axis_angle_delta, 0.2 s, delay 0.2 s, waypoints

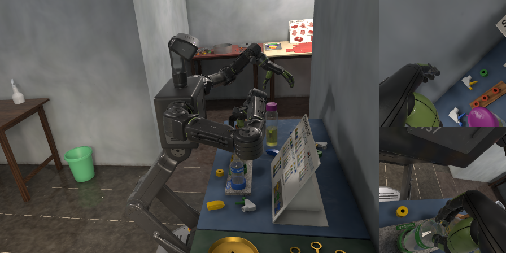R 260 -25 1006, 1 0 -100, -75 66 0, 18, tips 15 30 124, 24 63 126, 6 64 125, -10 43 56, -22 41 51. L 450 290 1117, 10 -2 -99, -97 21 -11, 96, tips 15 21 118, 21 -115 119, 4 -115 120, -13 -116 116, -29 -113 96. Base. Camera 358 -1289 1642, -22 89 -41, 98 19 -11

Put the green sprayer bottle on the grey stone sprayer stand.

right position: 0.1 -0.1 -1.4; rotation: -0.04 1.00 0.00 1.5; gripper: 0.3; thumb: 0.3 2.6 -0.9; index: -0.3 -1.5 -0.5; middle: 0.0 -1.2 -0.5; ring: 0.0 0.0 0.0; little: 0.1 -0.1 0.1
left position: 0.0 0.0 0.0; rotation: 0.90 -0.05 -0.43 0.4; thumb: 0.0 0.0 0.0; index: 0.0 0.0 0.0; middle: 0.0 0.0 -0.1; little: 0.0 0.0 0.0
base: 0.0 0.0 0.0
